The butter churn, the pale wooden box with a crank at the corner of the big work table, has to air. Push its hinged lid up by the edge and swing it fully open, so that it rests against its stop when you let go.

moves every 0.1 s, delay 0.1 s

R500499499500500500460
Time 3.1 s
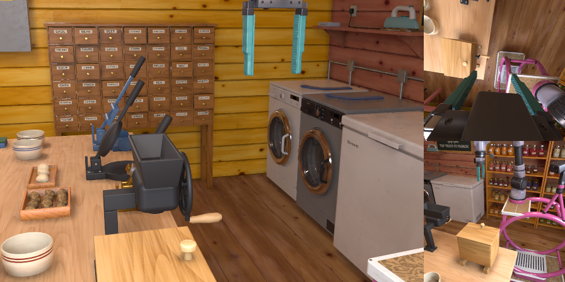C515 R527527460500600500594500535080e621451444

R499504497500500502460
R498512495501501506460
R496523491502501511500
R494533488503502515460
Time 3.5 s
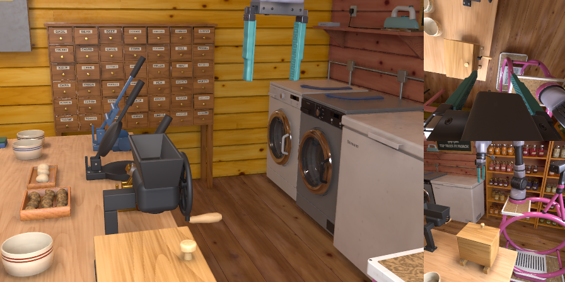C515 R526531459494600501594505534062e623450443

R493540485503503518460
R491545484502503519462
R490547483500503520500
R490548483499503519500
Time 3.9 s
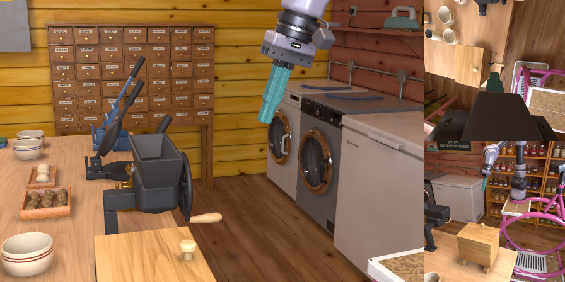C515 R522550453469595505591528531000e630449441

R490547483498502518500
R489547482496501518500
R490542485495501516500
R492533489495501512500
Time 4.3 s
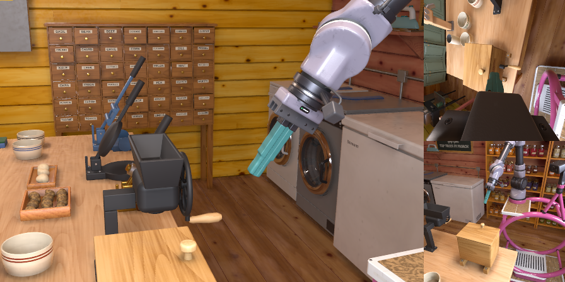C515 R518570445445584501581552526000e625450441

R493527491495500509500
R492526491495499509500
R490533488494498512500
R487541485492497514500
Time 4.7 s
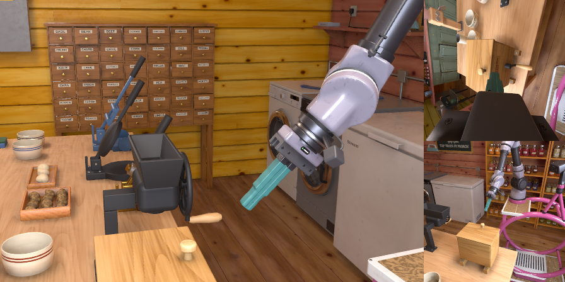C515 R514583441433575495572566522000e612454449

R486542484490496515500
R486539486491495514500e436547542
R487532489493496511500
R488525491495497508500
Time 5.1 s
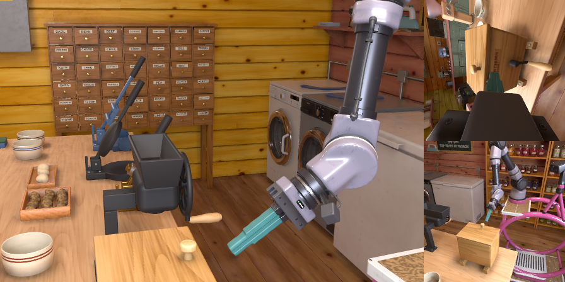C515 R508601436421559482557581516000e585469466

R492516495497498505500
R495508497
R497502499
hold
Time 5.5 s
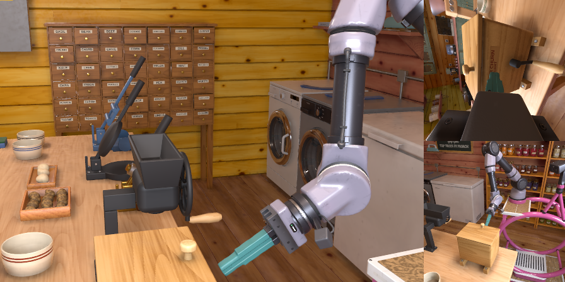C515 R505607434418553478551585514000e574481474

hold
R501499499
hold
R497499498
R493499497
R490498497
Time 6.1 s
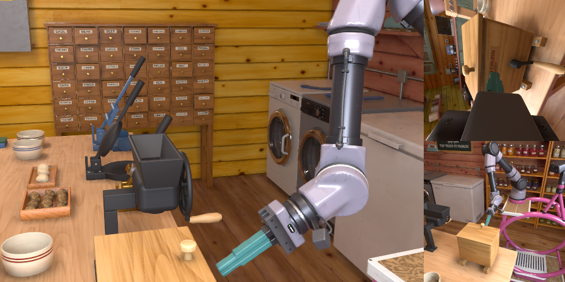C515 R503607433418553478551585514000e573482474

R489496496
R490496496
R492496497
R495495498
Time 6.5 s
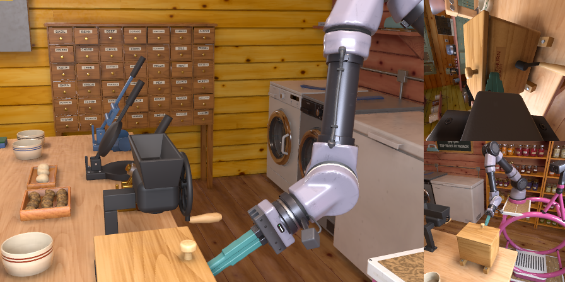C515 R499606432418553478551585514000e573481472

R498493499
R498489499
R497486498
R496482498499500502500
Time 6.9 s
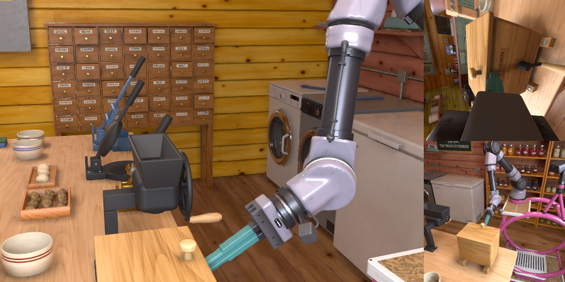C515 R498604432419554479552584514000e574480471

R494478497499500503500
R492474497499500503500e515485491
R489469497499500503500
R486465496500500503500
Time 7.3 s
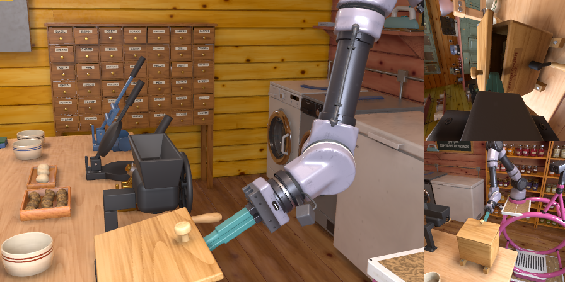C515 R496594431417551478549586513000e580474469

R482463495500500504500
R477462494499500504500
R473463493499500504500
R469465491499500505500
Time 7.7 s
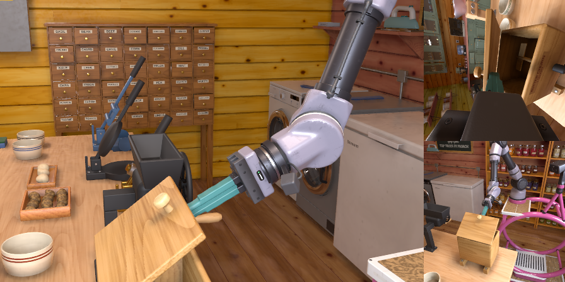C515 R487578429414546477545589512000e588467465

R465469490499500505500
R463474489499500504500
R462479489499500504500
R463485490499500504500e483510495
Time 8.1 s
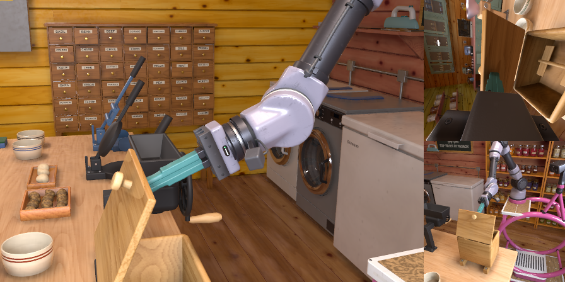C515 R472566425412541476539591511000e588467463

R464490491499500504500e481512495
R469494491499500504500
R473498492
R479499494500500502500
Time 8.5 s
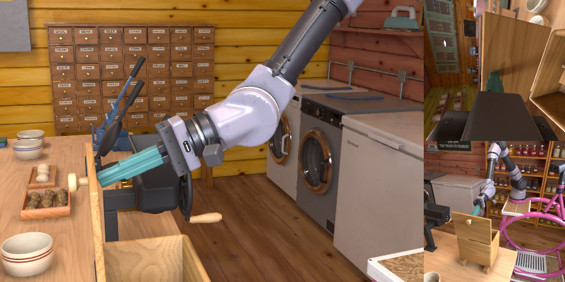C515 R457563421410536476534593509000e580471461

R484499494
R489500496
R492500497
R496500499
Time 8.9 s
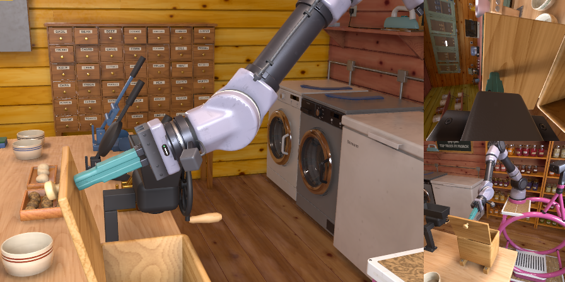C515 R450563419409534476533594509000e575475460

R499500499
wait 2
R507495501
R516490503500500500540
R527484506500500500540
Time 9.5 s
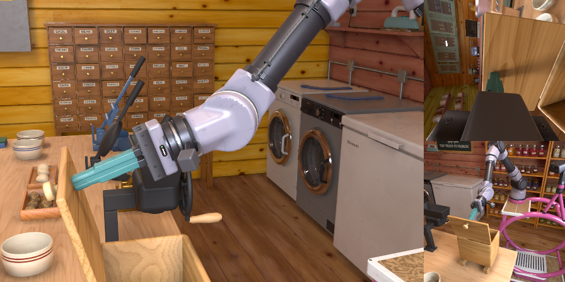C515 R450563419409534476533594509000e575475460

R533479508500500500540
R536477509500500500540
R535479508500500500540
R528483506500500500540
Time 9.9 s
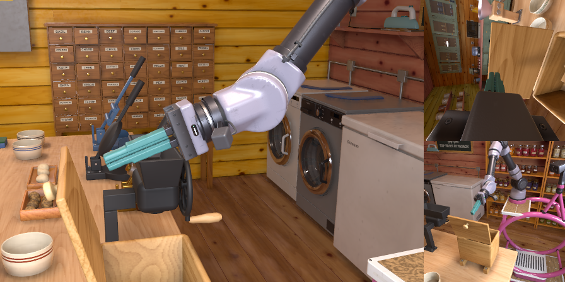C515 R463555423409534476533594509016e588467462

R519488504500500500540e521488495
R510494501
hold
hold
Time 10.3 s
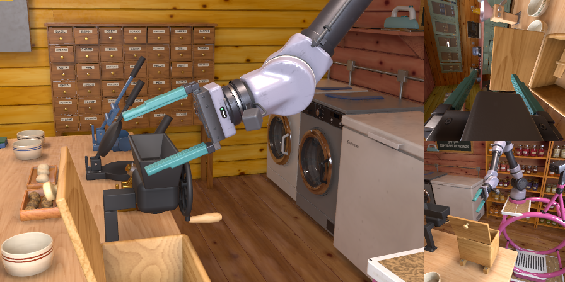C515 R472550425409534476533594509080e597461460

hold
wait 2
R501497499
hold
hold
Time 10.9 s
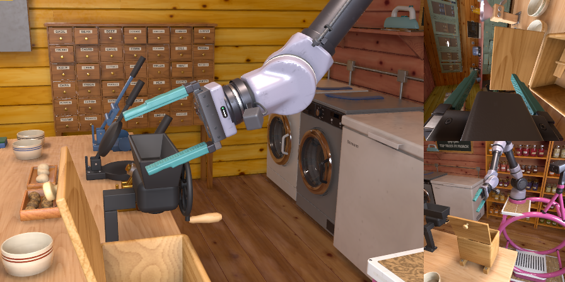C515 R472549425409534476533594509080e597461460

hold
hold
hold
hold
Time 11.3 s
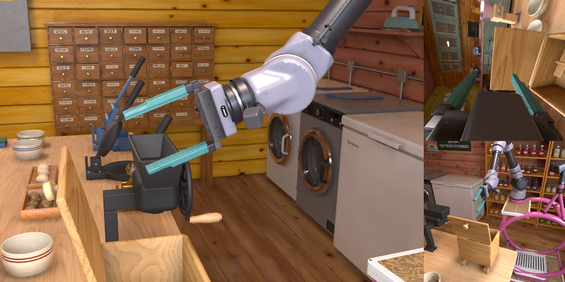C515 R472549425409534476533594509080e597461460

hold
hold
hold
hold
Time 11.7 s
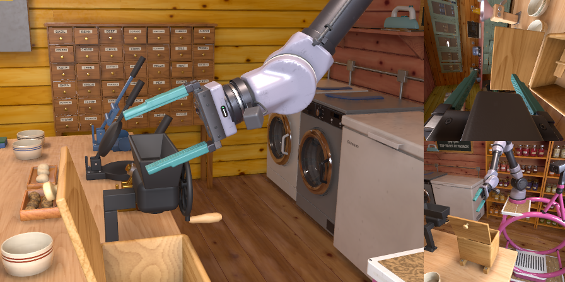C515 R472549425409534476533594509080e597461460

done
